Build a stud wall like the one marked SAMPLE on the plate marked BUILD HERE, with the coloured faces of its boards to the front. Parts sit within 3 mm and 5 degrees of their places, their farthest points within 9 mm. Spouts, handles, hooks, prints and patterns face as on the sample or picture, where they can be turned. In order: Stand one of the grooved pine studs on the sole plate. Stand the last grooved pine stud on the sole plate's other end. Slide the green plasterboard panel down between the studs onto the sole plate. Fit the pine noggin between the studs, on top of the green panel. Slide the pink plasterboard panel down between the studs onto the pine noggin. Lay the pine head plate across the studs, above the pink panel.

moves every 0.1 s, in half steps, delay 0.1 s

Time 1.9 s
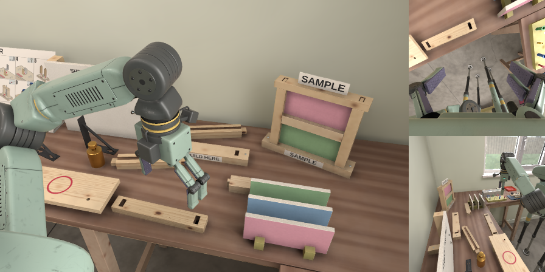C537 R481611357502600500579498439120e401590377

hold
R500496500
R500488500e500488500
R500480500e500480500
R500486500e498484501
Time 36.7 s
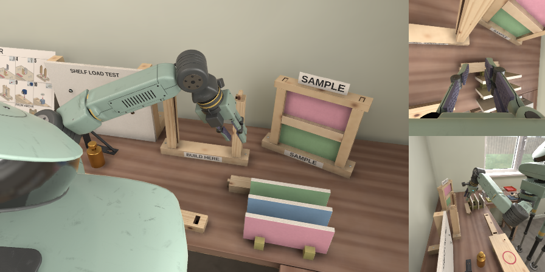C537 R518626418542588524589465471033e408608396

R533500473516534511500
R533500473515534509500
R535504474514534510500
R536506475512536509500
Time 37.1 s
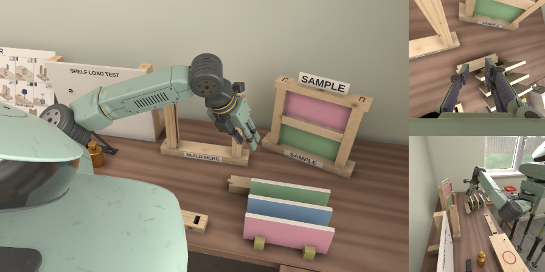C537 R525626412541588524581477446033e415606399

R539506476511536507500
R537508477510536505500
R540510478510538505500
R540512478508538505500
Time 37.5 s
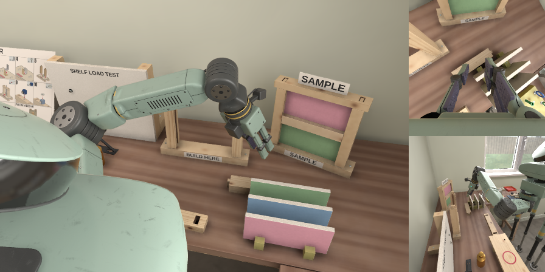C537 R533628407542589520564487424033e422605401

R542512477507538503500
R542514477506538501500e540526515
R541514479504538502500
R542514481504540502500
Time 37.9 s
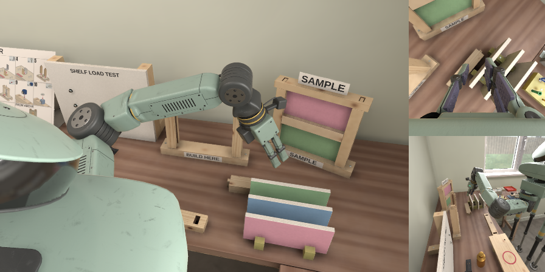C537 R541630403544589513544492411033e430609404

R541514479506538501500
R542514477506538501500
R543514478504538502500
R543514478504540502500
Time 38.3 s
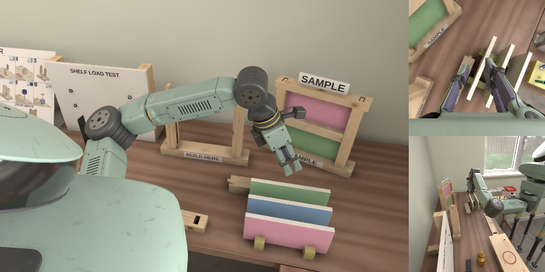C537 R551634398545589502513496401033e439612406

R540514480506538501500
R537512480506534501500
R532512483504530502500
R523508488503522501500
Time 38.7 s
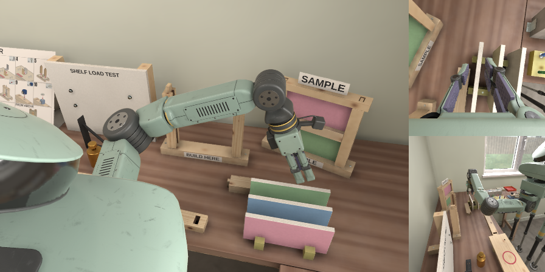C537 R559637393542590494487499401033e449615407

R515506493502514499500
R507502496500506500500
hold
hold
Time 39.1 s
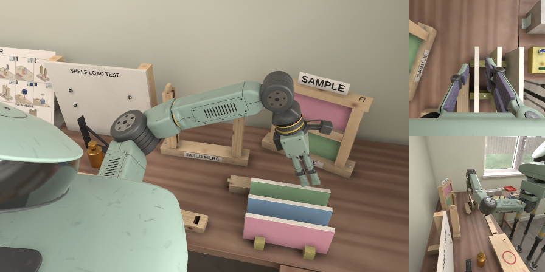C537 R562638392541591490477500403033e453616407

hold
hold
R500510500
R503524501
R504540500
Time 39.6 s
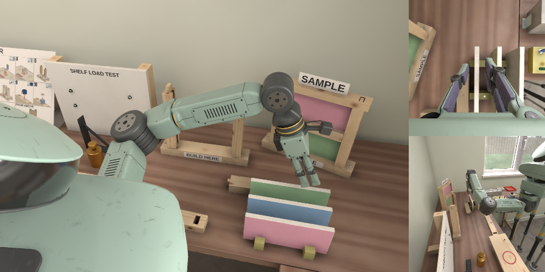C537 R562639392541591490478500403033e453617407

R506550499
R505554497
R503552498500500500490
R502542499
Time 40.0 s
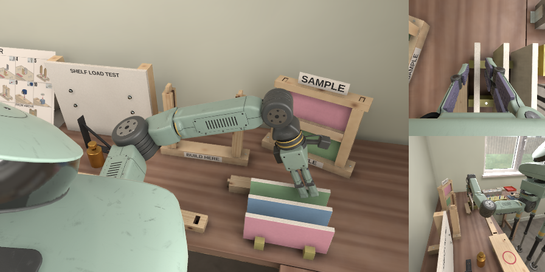C537 R563649392541591490478500403033e453621408

R500530500
R500514500
hold
hold
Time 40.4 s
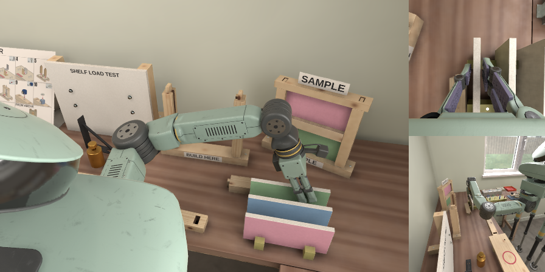C537 R563655392541591490478500403023e452625408

R500500500500500500476
hold
hold
hold
hold
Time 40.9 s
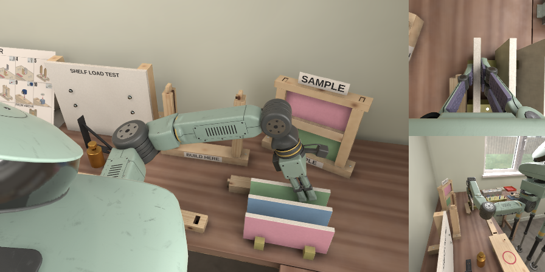C537 R563655392541591490478500403012e452625408

hold
hold
hold
hold
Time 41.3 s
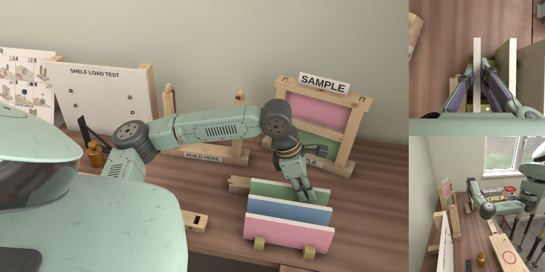C537 R563655392541591490478500403012e452625408

hold
R500486500
R498472501
R498456501502500499500
